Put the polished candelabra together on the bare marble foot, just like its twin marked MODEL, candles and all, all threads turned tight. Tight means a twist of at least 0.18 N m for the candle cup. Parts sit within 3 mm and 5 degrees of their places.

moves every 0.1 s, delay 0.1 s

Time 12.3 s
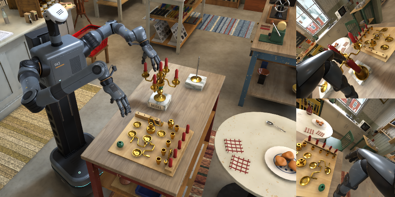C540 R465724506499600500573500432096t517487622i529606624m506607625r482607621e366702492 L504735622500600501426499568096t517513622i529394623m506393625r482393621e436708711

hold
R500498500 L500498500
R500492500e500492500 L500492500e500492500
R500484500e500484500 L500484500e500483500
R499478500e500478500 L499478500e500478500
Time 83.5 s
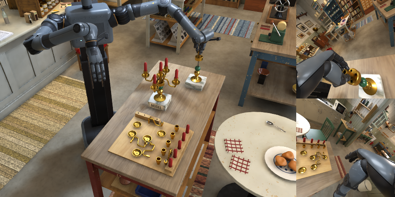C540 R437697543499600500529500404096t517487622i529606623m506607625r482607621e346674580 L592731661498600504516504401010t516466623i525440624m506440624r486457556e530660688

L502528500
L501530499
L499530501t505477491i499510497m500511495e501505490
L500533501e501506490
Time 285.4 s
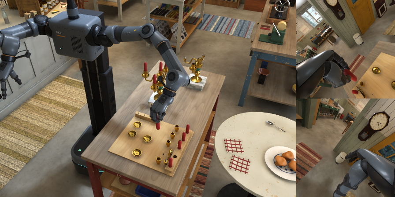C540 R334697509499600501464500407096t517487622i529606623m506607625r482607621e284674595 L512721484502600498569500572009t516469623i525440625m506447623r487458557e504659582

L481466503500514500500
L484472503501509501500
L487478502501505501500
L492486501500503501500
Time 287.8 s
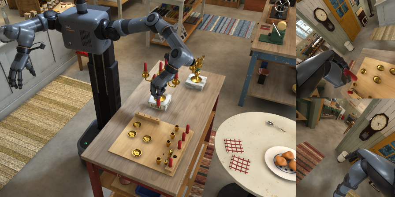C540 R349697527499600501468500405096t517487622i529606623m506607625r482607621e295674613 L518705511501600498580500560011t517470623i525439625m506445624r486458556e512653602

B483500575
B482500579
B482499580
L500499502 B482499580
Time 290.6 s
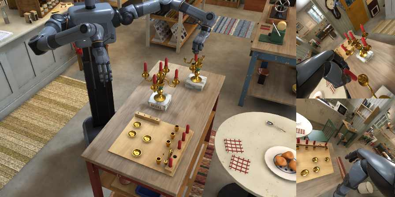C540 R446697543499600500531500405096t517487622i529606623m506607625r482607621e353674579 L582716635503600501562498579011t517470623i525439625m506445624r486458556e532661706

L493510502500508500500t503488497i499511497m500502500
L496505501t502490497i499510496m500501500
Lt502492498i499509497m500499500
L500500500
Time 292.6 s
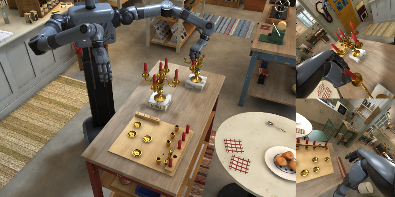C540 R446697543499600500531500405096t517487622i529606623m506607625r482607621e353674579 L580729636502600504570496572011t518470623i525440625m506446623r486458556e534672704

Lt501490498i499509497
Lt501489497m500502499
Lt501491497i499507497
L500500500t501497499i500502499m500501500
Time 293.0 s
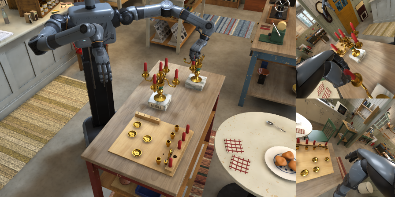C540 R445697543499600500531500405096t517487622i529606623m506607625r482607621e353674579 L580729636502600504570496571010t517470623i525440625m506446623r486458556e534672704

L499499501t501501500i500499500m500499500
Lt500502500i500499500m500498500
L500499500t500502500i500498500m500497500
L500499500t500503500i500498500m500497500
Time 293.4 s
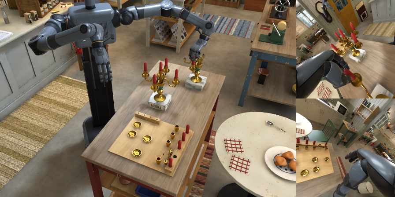C540 R446697543499600500531500405096t517487622i529606623m506607625r482607621e353674579 L580728636502600504570496571014t517472623i525438625m506445623r486458556e534671705

L500497500t500505500i501493500m500492500r500501502
L500491500t500510500i501489500m500484501r500501505
L500483500i501490500m500484501r500501505
L499474500500501500500t500504500r500501506
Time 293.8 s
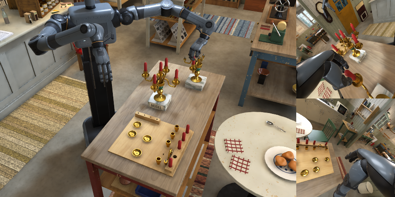C540 R446697543499600500531500405096t517487622i529606623m506607625r482607621e353674579 L580726636502600504570496571031t517479623i526430625m506433624r487459560e534670705

L498470499500504500500r500501505
L496475498500511500500r500501505
L493484497500519500500
L492491496500524500500
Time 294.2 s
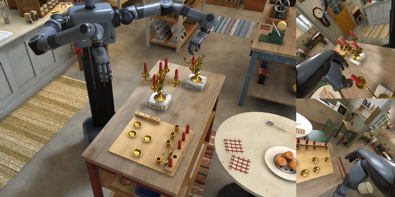C540 R445697543499600500531500405096t517487622i529606623m506607625r482607621e353674579 L578715636503600503578496563039t517481623i526426625m506426624r487460566e534668703

L491493495500527501500t499500500
L491494495500529501500
L491495496500529500500
L491496496501525500500
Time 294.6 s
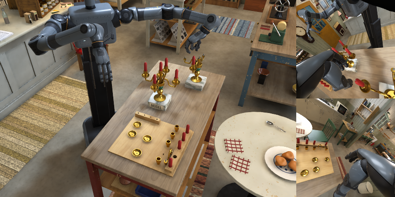C540 R446697543499600500531500405096t517487622i529606623m506607625r482607621e353674579 L575712634503600501597497526039t517481623i526426625m506426624r487460567e536673694

L492497496501522500500
L493497497500520500500
L493497497499519500500
L493498497500519500500
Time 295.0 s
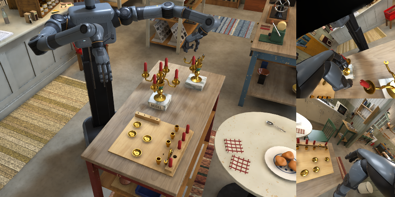C540 R446697543499600500531500405096t517487622i529606623m506607625r482607621e353674579 L571711632504600501600496492039t517481623i526426625m506426624r487460567e536668688

L493498497500521500500
L492498497500523501500
L491498497501525501500
L491497496501526500500
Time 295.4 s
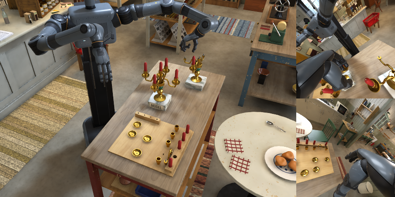C540 R446697543499600500531500405096t517487622i529606623m506607625r482607621e353674579 L568710631504600499591496460039t517481623i526426625m506426624r487460567e534659684

L490497496500528500500
L490498496500529500500
L490498495500528500500
L490498495501528500500
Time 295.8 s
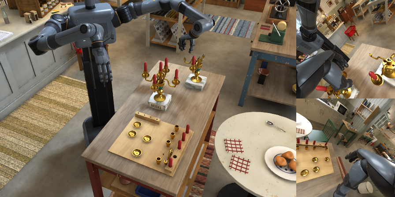C540 R446697543499600500531500405096t517487622i529606623m506607625r482607621e353674579 L564709629504600497566496425039t517481623i526426625m506426624r487460567e532651681

L490498495501529500500
L490498495501528501500
L490498495500528501500
L490498495500528500500e498493504
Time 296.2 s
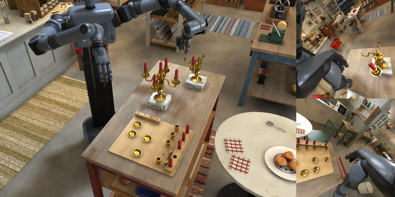C540 R446697543499600500531500405096t517487622i529606623m506607625r482607621e353674579 L559708626502600497528497404039t517481623i526426625m506426624r487460567e531648680

L490499495500528500500e498493505
L489499495501529500500e498495506
L489498495501528500500e499497508
L489498495500528500500e499498509
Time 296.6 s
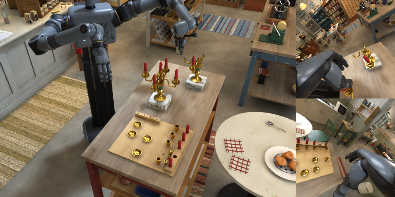C540 R446697543499600500531500405096t517487622i529606623m506607625r482607621e353674579 L554708624501600497484497401039t517481623i526426625m506426624r487460567e530645683

L488499495500527501500
L487499494501521500500
L487498494501514500500
L492499496500508500500
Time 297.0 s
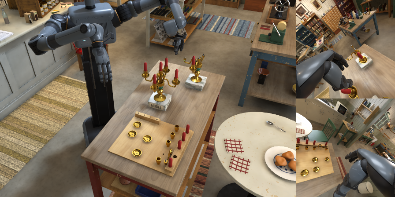C540 R446697543499600500531500405096t517487622i529606623m506607625r482607621e353674579 L549707622500600498450498413039t517481623i526426625m506426624r487460567e530645686

hold
hold
hold
hold
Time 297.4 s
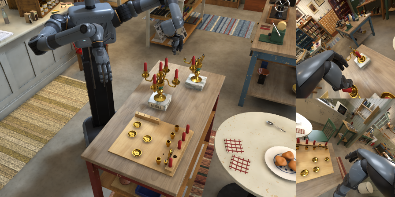C540 R446697543499600500531500405096t517487622i529606623m506607625r482607621e353674579 L548707621500600497446498416039t517481623i526426625m506426624r487460567e530644687

B500500499
B502500493
B507500481
R499500499 L499500498 B512500466
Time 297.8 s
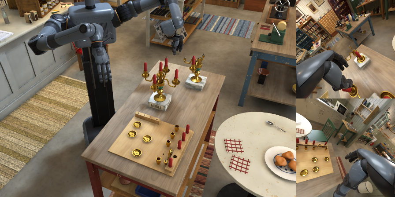C540 R444697543499600500530500405096t517487622i529606623m506607625r482607621e352674579 L547707619500600497445498416039t517481623i526426625m506426624r487460567e530644686

R498502496 B516499454
B519499443
R497501497 L498500496 B522499435
B524498430
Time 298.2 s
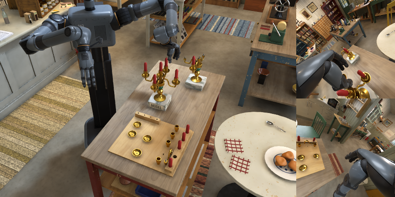C540 R424697531499600500515500401096t517487622i529606623m506607625r482607621e340674580 L537707591500600497434498425039t517481623i526426625m506426624r487460567e530644663

B526498425
L499499501 B526498425
B525498428
R499500500 B524498431
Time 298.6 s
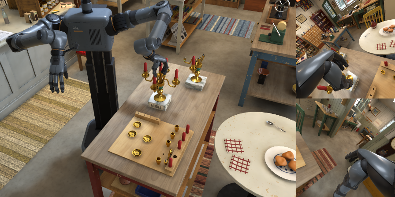C540 R390697519499600501493500400096t517487622i529606623m506607625r482607621e320674586 L514707553499600498419498442039t517481623i526426625m506426624r487460567e523644625

B523498437
B519499447
R501499502 B515499459
B511499471
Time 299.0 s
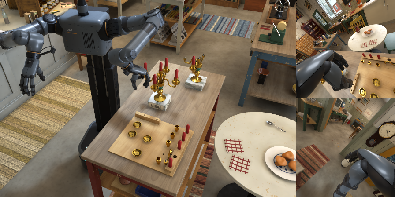C540 R361698515500600501475501403096t517487622i529606623m506607625r482607621e303674595 L489707526499600498409498458039t517481623i526426625m506426624r487460567e511644594

L503500503 B507499483
R504499501 L504500503
hold
hold
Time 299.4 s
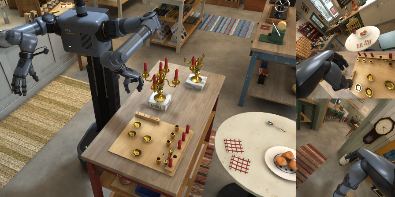C540 R355698515500600501471501404096t517487622i529606623m506607625r482607621e299674598 L483707521499600498408498462039t517481623i526426625m506426624r487460567e506644585

R500499501
hold
hold
hold
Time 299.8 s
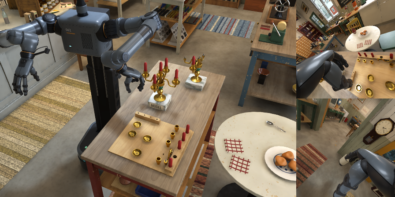C540 R355697516499600501471500404096t517487622i529606623m506607625r482607621e299674598 L483707521499600498408498462039t517481623i526426625m506426624r487460567e506644585

hold
hold
L505505498t500496500i499506499m500504500 B500500500
L509512494500502500500t500495500
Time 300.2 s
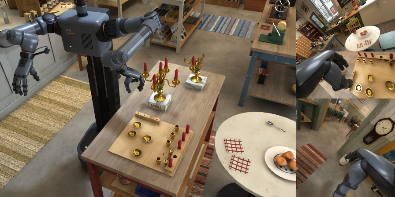C540 R355697516499600501471500404096t517487622i529606623m506607625r482607621e299674598 L484707521499600498408498462039t517481623i526426625m506426624r487460567e506644585

L515520489500504500500i499506499m500505500
L521527485500507500500t500496500i500503500m500505500
L528534482501512500500t500497500
L532539479500515500500t501500500i500499500m500501500
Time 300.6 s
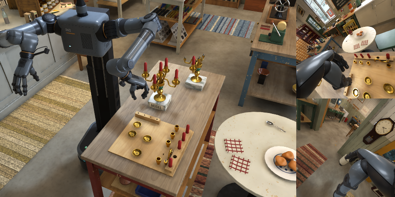C540 R355697516499600501471500404096t517487622i529606623m506607625r482607621e299674598 L491717515499600498405498470027t517476623i525433624m506432624r487460567e506646584

L533542478500517500500t501495499i500502499m500502499r500500499
L534543477500518500500t500501500i500499500m500500501r500499500
L534542477500518501500t500495499i500502500m500502499r500500499
L534542477500518500500t500492499i500504500m500504499r500500497e500517491
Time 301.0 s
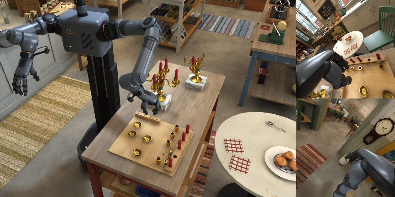C540 R355697516499600501471500404096t517487622i529606623m506607625r482607621e299674598 L506736505499600500400499495024t517473623i525433624m506434625r487460566e506650581

L534543478500518500500t501489498i500506499m500506498r500500497e499520489
L533545478500518500500t500502501i500499501m500499501r500500501
L531543479499517500500
L528541481499516500500
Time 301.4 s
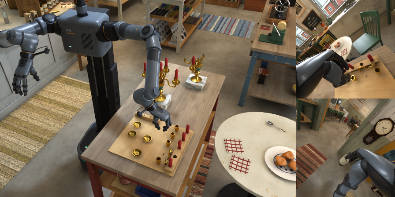C540 R355697516499600501471500404096t517487622i529606623m506607625r482607621e299674598 L520755495499600502402499521015t518468622i525436624m506437624r487460565e504658576

L523536484499513500500i500499500m500498501
L518532487499510500500m500499500
L514528491499507500500
L510524494499505499500
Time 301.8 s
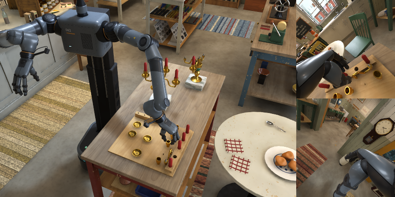C540 R355697515499600501471500404096t517487622i529606623m506607625r482607621e299674598 L530770488500600502408499538022t517472624i525434625m506434625r487460566e501669570

L505517496
L502512498
hold
L501501500
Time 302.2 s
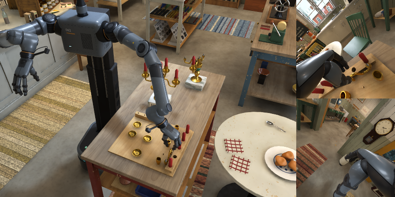C540 R355697515499600501471500404096t517487622i529606623m506607625r482607621e299674598 L532777487501600502409500541022t517472624i525434625m506434625r487460566e499676567

hold
hold
hold
L499505500
L500511500
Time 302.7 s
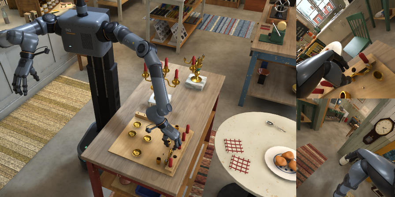C540 R355697516499600501471500404096t517487622i529606623m506607625r482607621e299674598 L532777487501600501409501541022t517472624i525434625m506434625r487460566e499676567

L500515500
L500515500
L500513500
L500508501
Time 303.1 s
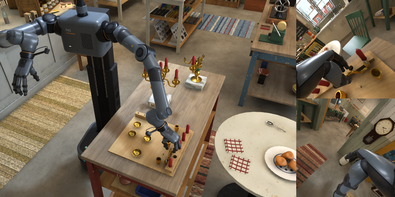C540 R355697515499600501471500404096t517487622i529606623m506607625r482607621e299674598 L532784487501600501409500541022t517472624i525434625m506434625r487460566e497681566

L499504500
hold
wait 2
Lt500495500i500505500m500505500
hold
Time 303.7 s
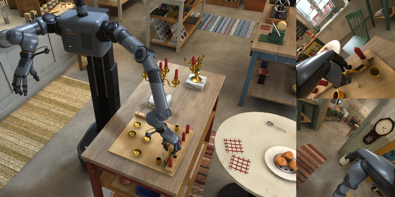C540 R355697516499600501471500404096t517487622i529606623m506607625r482607621e299674598 L532785487501600501409501541022t517472624i525434625m506434625r487460566e496683566

Li500505500m500505500
Lt500496500i499505500m500505500
Lt500496500i500505500m500505500
Lt500496500i499506500m500505500
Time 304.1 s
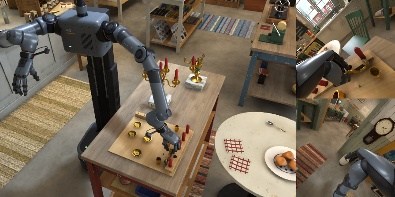C540 R355697516499600501471500404096t517487622i529606623m506607625r482607621e299674598 L532785487501600501409501541012t517467624i525439625m506439625r487460566e496683566

Lt500496500i499506500m500505500
Lt500499499i500501499m500501499
Lt501491497i500503498m500503498r500500499
Lt501484495i500506497m500505497r500500497
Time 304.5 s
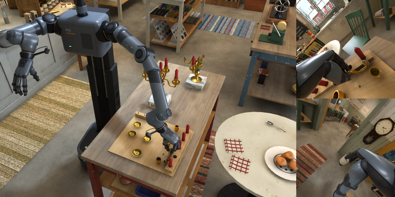C540 R355697516499600501471500404096t517487622i529606623m506607625r482607621e299674598 L532785487501600501409501541006t517466624i524444625m506444625r487460566e496683566

Lt502481493i499509497m500508496
Lr500500497
Lt502483494i499511496m500509496r500500497
hold
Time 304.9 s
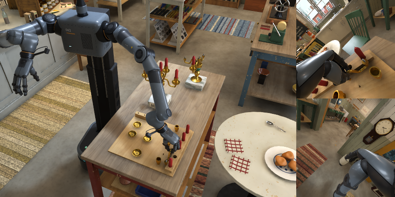C540 R355697516499600501471500404096t517487622i529606623m506607625r482607621e299674598 L532785487501600501409501541004t517463623i524443625m506443624r487460563e496683566

L500495500r500500497
L499488500
L497478500r500500497
L495467501500499501500
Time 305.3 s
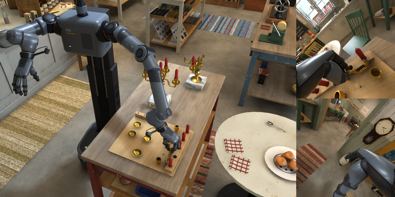C540 R355697515499600501471500404096t517487622i529606623m506607625r482607621e299674598 L532783487501600501409501541004t517463623i524443625m506444624r487460560e497681566

L491457503500495501500
L484449505501490500500r500499499
L479445506501486500500e503466507
L477445506501485500500
